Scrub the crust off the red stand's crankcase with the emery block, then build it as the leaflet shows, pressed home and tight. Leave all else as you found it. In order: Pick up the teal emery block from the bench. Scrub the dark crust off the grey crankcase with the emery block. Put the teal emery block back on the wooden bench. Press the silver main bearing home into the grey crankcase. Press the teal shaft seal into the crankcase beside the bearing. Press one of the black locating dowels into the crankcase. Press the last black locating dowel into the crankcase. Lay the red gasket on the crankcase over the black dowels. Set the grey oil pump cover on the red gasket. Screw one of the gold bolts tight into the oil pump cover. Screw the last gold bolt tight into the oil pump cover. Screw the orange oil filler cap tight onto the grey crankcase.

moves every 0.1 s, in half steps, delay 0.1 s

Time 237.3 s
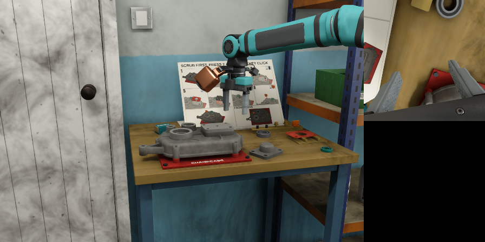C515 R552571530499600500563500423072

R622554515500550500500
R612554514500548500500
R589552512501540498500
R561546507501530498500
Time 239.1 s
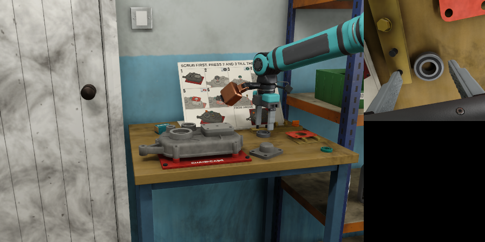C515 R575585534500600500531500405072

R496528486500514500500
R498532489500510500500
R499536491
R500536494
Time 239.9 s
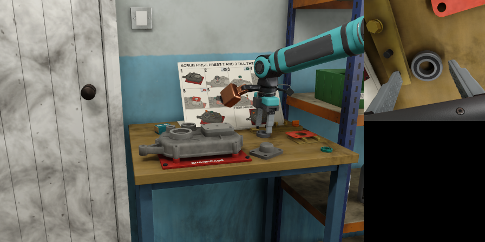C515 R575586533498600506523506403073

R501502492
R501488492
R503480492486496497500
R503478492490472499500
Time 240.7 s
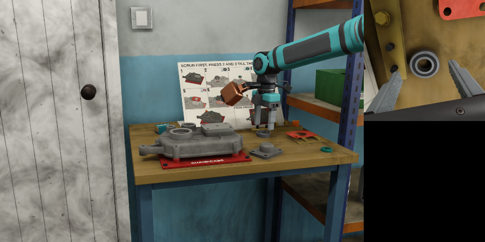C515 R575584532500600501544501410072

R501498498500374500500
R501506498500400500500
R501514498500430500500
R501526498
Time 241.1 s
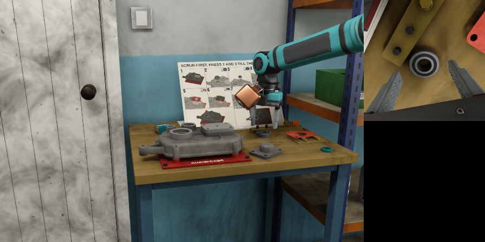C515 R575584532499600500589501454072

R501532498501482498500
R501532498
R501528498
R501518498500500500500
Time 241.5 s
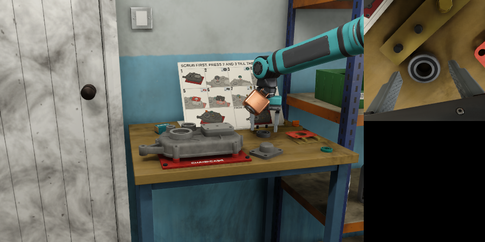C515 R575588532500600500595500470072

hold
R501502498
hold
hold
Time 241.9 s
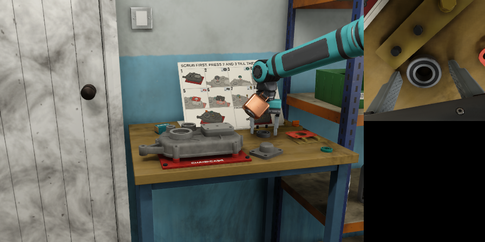C515 R575591532500600500595500470072

R501498498500500500460
R501498498500500500460
R501498498500500500460
R501498498500500500460
R499498497500500500490
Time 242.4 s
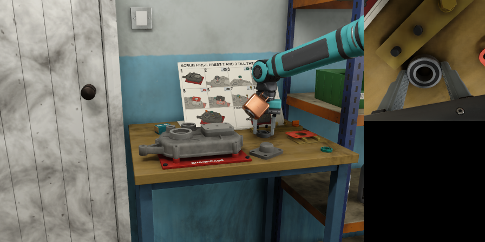C515 R575591532500600500595500470051

R499498497500500500490
R499490497500500500490
R501476498
R497450497
R490418492
R471396479
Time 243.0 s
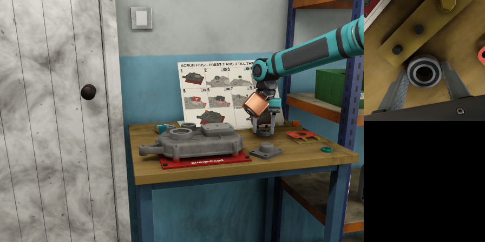C515 R574587532500600500595500470051

R445386464
R417396446
R395412431
R379432422
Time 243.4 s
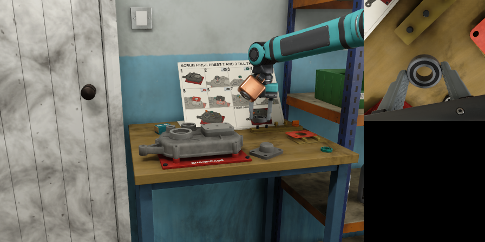C515 R568573528500600500595500470051

R371450415
R368464411
R364476410
R364484410
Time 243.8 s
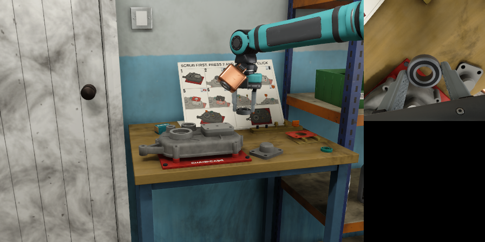C515 R550565516500600500595500470051

R362490411
R362494411
R362498411
R363498412
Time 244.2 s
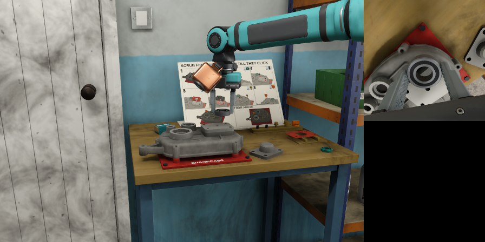C515 R527563501501600500595499470051

R364502410
R372506417
R387510424
R412514442
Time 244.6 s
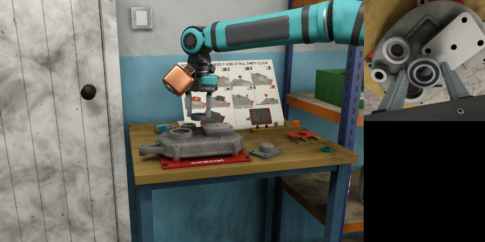C515 R510563490501600500595500470051

R444518461
R469518479
hold
hold
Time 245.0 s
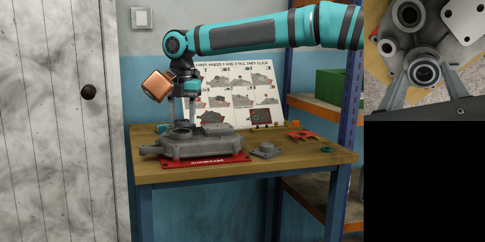C515 R498566482500600500595500470051

hold
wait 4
R506496502
hold
hold
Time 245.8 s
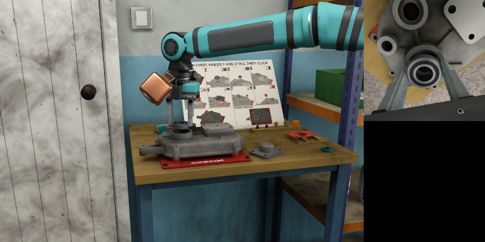C515 R498567482500600500595500470051

hold
hold
R503506499
R501512498
R501518498
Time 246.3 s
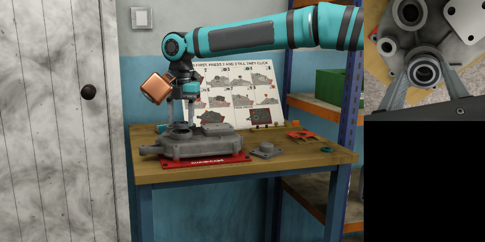C515 R498567482500600500595500470051

R501518498
R503516499
R503512499
R503508499
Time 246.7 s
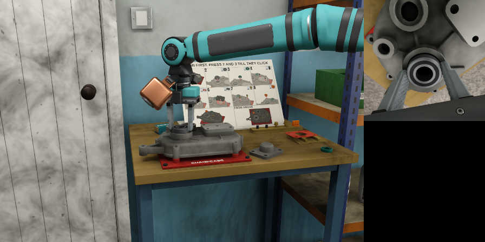C515 R498570482500600500595500470051

hold
hold
hold
hold
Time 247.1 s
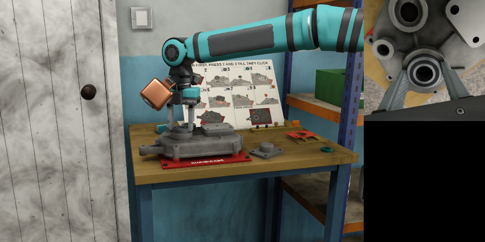C515 R498571482500600500595500470051

hold
R503500499500500500510
R501500498500500500508
hold
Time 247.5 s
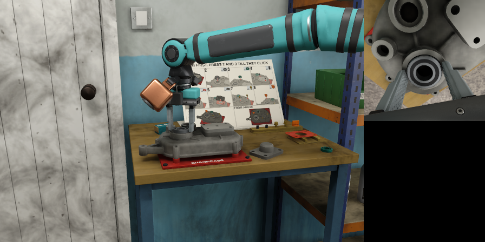C515 R498571482500600500595500470060

R503498499
R503496499
R504488499
R504480499
R504478501
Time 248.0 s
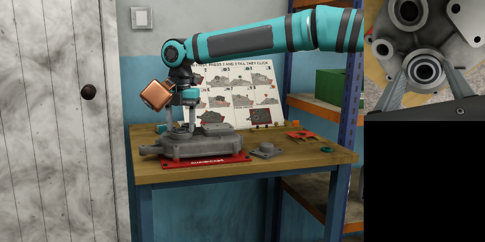C515 R498571482500600500595500470059

R504480501
hold
hold
R503494499
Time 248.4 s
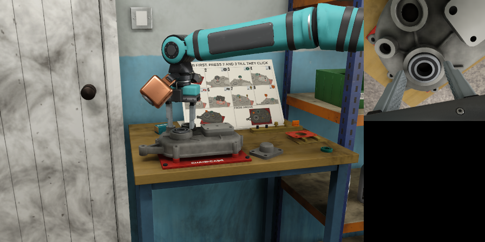C515 R498569482500600500595500470059

R503496499500500500475
R503496499
R503496499
hold
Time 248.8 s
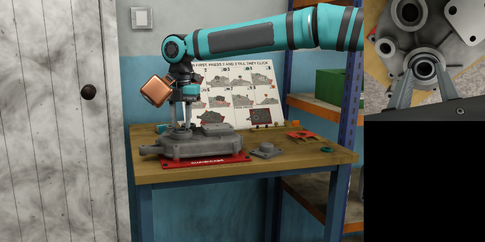C515 R498568482500600500595500470034

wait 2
R502498501
R502504501
R502510501
R503516499
R503520499
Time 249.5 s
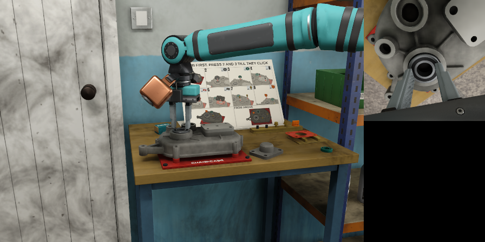C515 R498569482500600500595500470034

R503524499
R503528499
R503536499
R503542499
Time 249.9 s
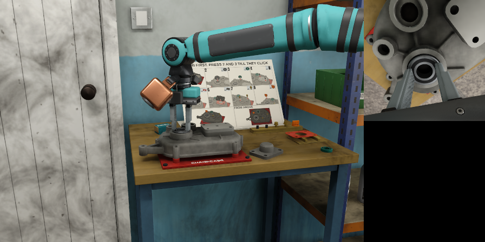C515 R498571482500600500595501470034

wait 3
R503522499
R503504499
R503488499499502502500
R509472499499506502500
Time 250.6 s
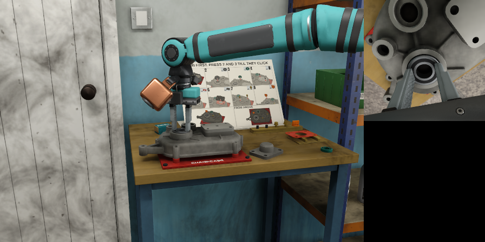C515 R498571482500600500595500470033

R532454500499518502500
R563438501500530500500
R599446503500542500500
R621462504500548500500
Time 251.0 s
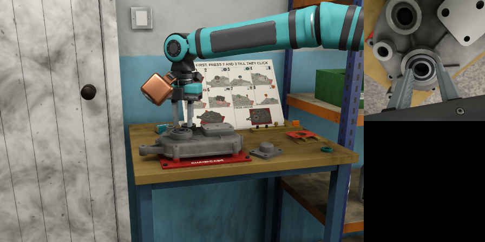C515 R501566482500600500593500464034

R633480506500552500500
R638494506500552500524
R640504507500552500500
R642510505500552500500
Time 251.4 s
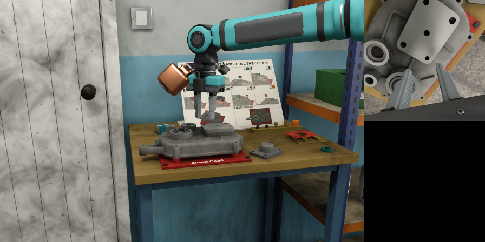C515 R519562483500600500581500441046

R642514505500554500500
R642516505500554500500
R640520505501554498500
R640520505501552498500
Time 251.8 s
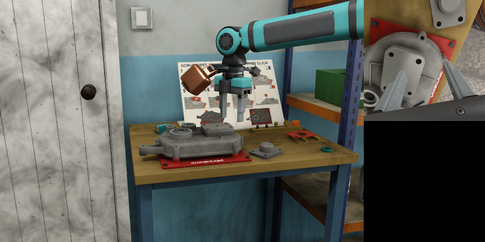C515 R540564485499600499562500421058

R638522504501552498500
R638522504500552500500
R638522504500552500500
R638524504500552500500
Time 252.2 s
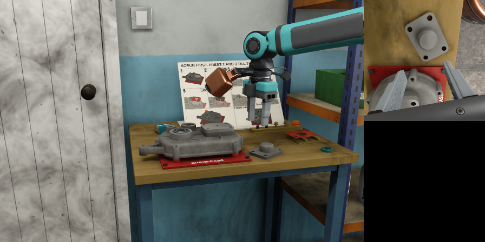C515 R563568486499600499535500406058

R640524505501554498500
R638526504501554498500
R638528506501554498500
R636530505501552498500
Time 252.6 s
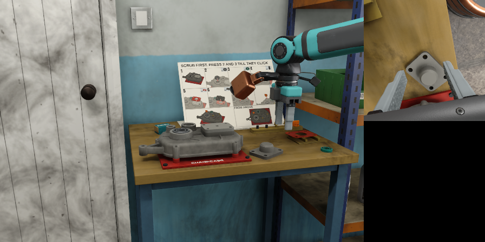C515 R581572487499600499511500401058

R636534505501552498500
R634538505501552498500
R624544503501550498500
R607548504501544498500
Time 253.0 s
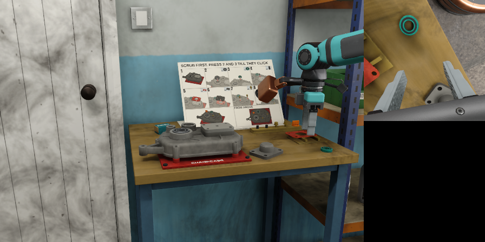C515 R601577488499600499484499401058

R578548502501534498500
R546540501501522498500
R523528500501512498500
hold
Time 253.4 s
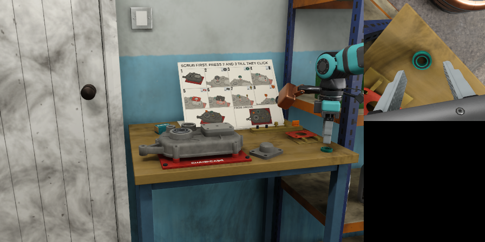C515 R614584489499600499464499407058

hold
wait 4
R499498497
hold
hold
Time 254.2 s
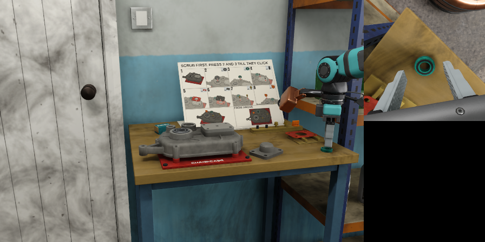C515 R615586489500600500462500407058

R498510499
R498522499
R498532499
R501532498
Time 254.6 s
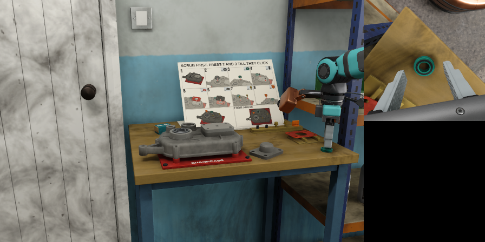C515 R615588489500600500462500407058

R501524498
hold
hold
hold
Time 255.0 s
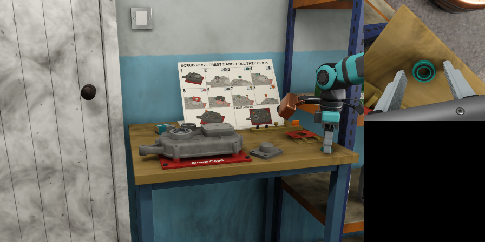C515 R615592489500600500462500407058

hold
R501498498502500501460
R501498498502500501460
R501498498500500500460
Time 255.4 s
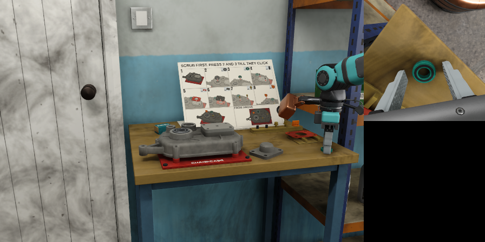C515 R615592489500600500462500407035

R501498498500500500490
R501496498500500500490
R496484499500500500490
R489468500
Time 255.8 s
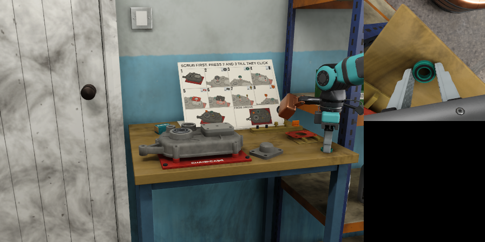C515 R615592489500600500462500407033

R458450504
R425436508
R390434512
R368436515
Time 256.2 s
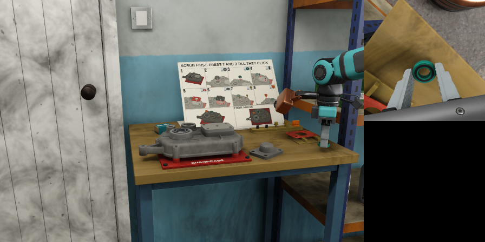C515 R611586490500600500462500407033

R356442517
R350446517
R345450518
R344452517
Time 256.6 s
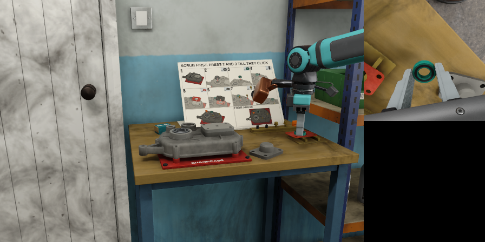C515 R591577492501600500462500407033

R343456519
R343456519
R343458519
R344458517
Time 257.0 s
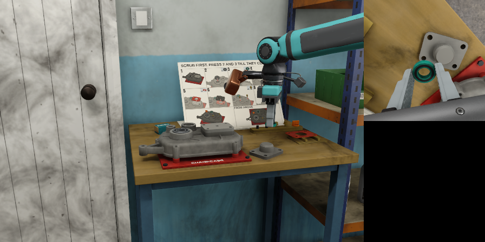C515 R564570495501600500462500408033

R344460517
R345462520
R343466519
R343472519
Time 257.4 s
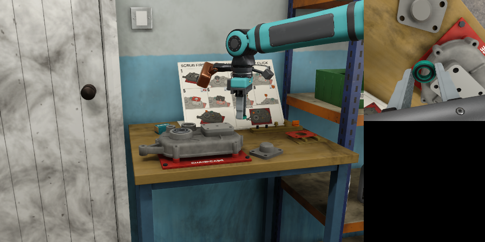C515 R541564498501600500462500407033

R341480518
R345490520
R359508516
R383528514
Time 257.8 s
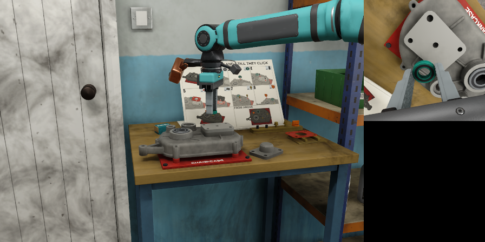C515 R520561500501600500462500408033

R421538508
R456538506
R482526502
hold
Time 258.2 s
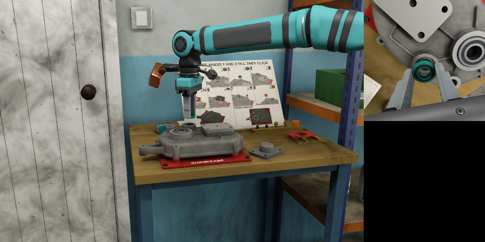C515 R505566502501600500462500407033

hold
hold
hold
R503498499
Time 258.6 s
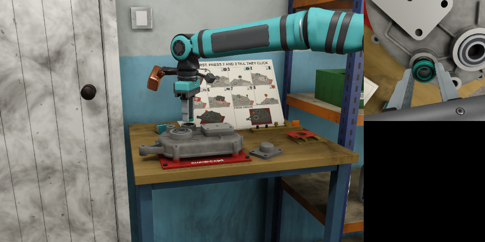C515 R504568502500600500462500407033

hold
hold
R504498499
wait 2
R504502501
R504508499
R503512499
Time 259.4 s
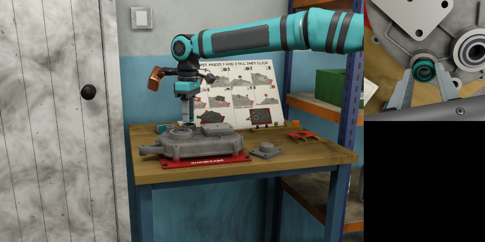C515 R504568502500600500462500408033

R503514499
R503512499
R502510501
R502506501
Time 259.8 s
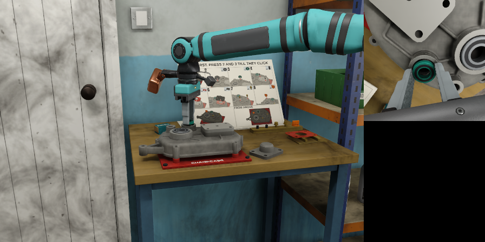C515 R504571502500600500462500408033

hold
R503500499
hold
hold
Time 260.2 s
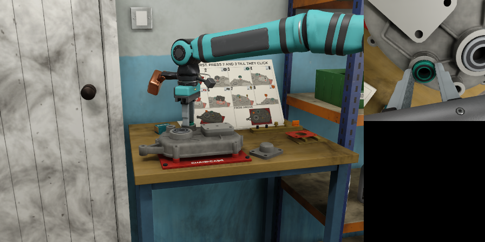C515 R504572502500600500462500407033

R503498499499500502510
R503498499499500502509
hold
hold
hold
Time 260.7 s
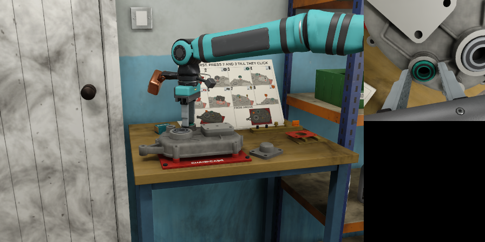C515 R504572502499600500462500407042

R504490499
R504484499
R504480499
R504480499
hold
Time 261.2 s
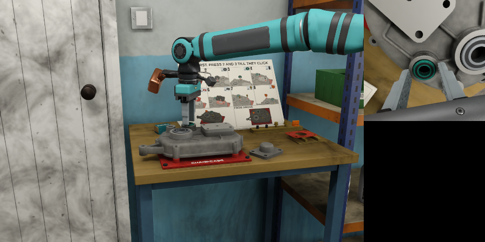C515 R504570502499600500462500407042

hold
hold
R502496501500500500476
hold
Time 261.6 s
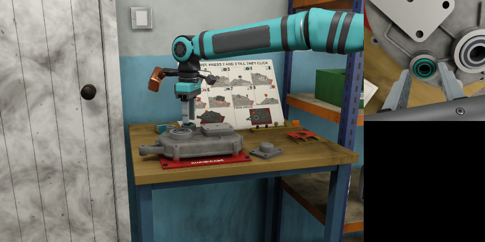C515 R504569502499600500462500408042

R502494501
hold
hold
R503498499
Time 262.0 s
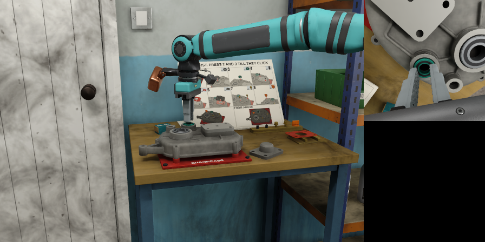C515 R504569502500600500462500408018

R503500499
R503504499
R503510499
R503516499
R503522499
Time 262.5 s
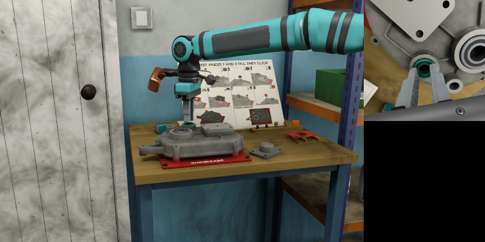C515 R504570502500600500462500407018

R503524499
R503528499
R502536501
R502542501
